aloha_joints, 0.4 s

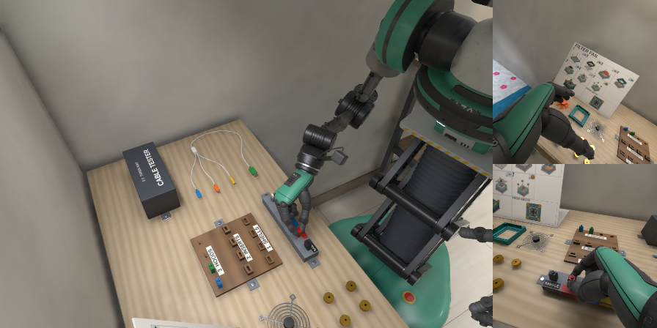R joints 5 15 -12 123 15 -68 47, 486 -106 42, 16 51 -84, 96 -26 2, 0, tips 16 41 123, 17 57 125, 7 45 63, -10 43 56, -22 41 51. L joints 21 33 6 143 36 -90 85, 469 194 284, 45 -66 -60, -81 -59 4, 96, tips 15 12 123, 21 -106 124, 4 -106 125, -13 -107 122, -28 -104 102. Torso joints 241. Base. Camera 847 171 737, -42 -55 -73, -78 63 -2
[0.359, 0.578, 0.105, 2.503, 0.636, -1.565, 1.482, 1.00, 0.015, 0.012, 0.123, 0.021, -0.106, 0.124, 0.004, -0.106, 0.125, -0.013, -0.107, 0.122, -0.028, -0.104, 0.102, 0.082, 0.267, -0.214, 2.152, 0.266, -1.183, 0.816, 0.00, 0.016, 0.041, 0.123, 0.017, 0.057, 0.125, 0.007, 0.045, 0.063, -0.010, 0.043, 0.056, -0.022, 0.041, 0.051, 0.241, 0.000, 0.000, 0.000]

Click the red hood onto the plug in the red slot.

[0.363, 0.578, 0.106, 2.503, 0.638, -1.568, 1.483, 1.00, 0.015, 0.012, 0.123, 0.021, -0.106, 0.124, 0.004, -0.106, 0.125, -0.013, -0.107, 0.122, -0.028, -0.104, 0.102, 0.095, 0.264, -0.220, 2.147, 0.263, -1.212, 0.818, 0.00, 0.016, 0.039, 0.123, 0.016, 0.060, 0.125, 0.007, 0.045, 0.063, -0.010, 0.043, 0.057, -0.021, 0.041, 0.051, 0.241, 0.000, 0.000, 0.000]
